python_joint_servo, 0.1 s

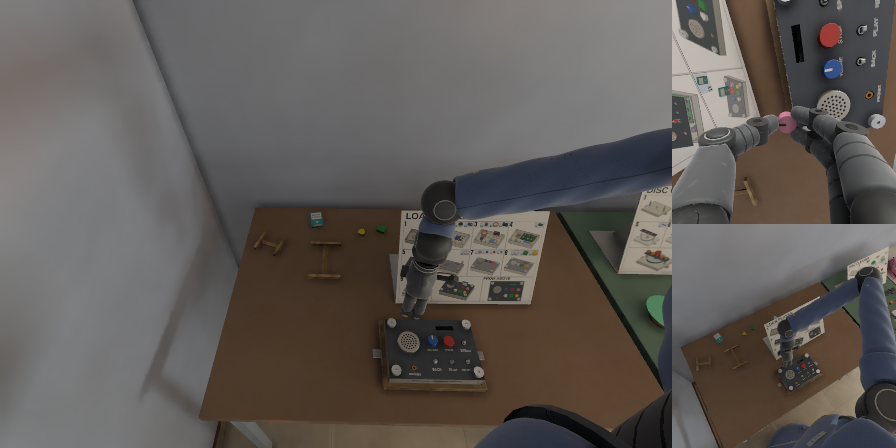R joints 82 58 -116 124 -65 -21 2, 516 -326 116, 0 1 -100, -87 49 0, 14, tips 0 -18 176, 15 18 178, -15 19 177. Torso joints 908. Base. Camera 134 -26 922, 66 -15 -74, -23 -97 0
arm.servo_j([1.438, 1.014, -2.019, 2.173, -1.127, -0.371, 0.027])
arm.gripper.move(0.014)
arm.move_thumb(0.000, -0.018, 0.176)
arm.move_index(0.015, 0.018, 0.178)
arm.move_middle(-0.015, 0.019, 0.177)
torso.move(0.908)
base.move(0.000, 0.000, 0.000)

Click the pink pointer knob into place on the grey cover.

arm.servo_j([1.431, 1.136, -2.036, 2.233, -1.122, -0.405, -0.118])
arm.gripper.move(0.000)
arm.move_thumb(0.000, -0.001, 0.169)
arm.move_index(0.015, 0.004, 0.172)
arm.move_middle(-0.015, 0.005, 0.172)
